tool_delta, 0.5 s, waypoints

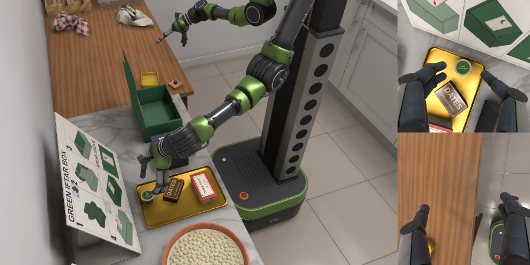R -136 970 1597, -46 88 16, 82 34 46, 126, tips 0 -75 146, 12 74 147, -12 74 147. L -156 929 680, -36 90 -25, -57 0 82, 63, tips 0 41 145, 12 -40 147, -12 -40 147. Base. Camera 1837, 0 72 70, 100 0 0

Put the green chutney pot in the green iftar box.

R500500500 L483499559500500500501t500500500i500499500m500499500 B500500500
